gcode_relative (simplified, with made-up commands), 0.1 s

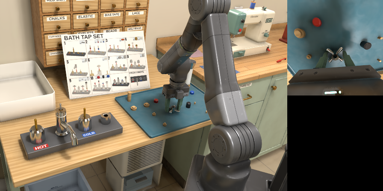R 314 -386 25, 0 0 -100, -79 -62 0, 49. Camera 158 769 760, 22 -83 -51, -95 -30 9

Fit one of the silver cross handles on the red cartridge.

G91 G1 X0.0 Y0.0 Z0.0 A-0.1 B-0.1 C0.0 S9.1
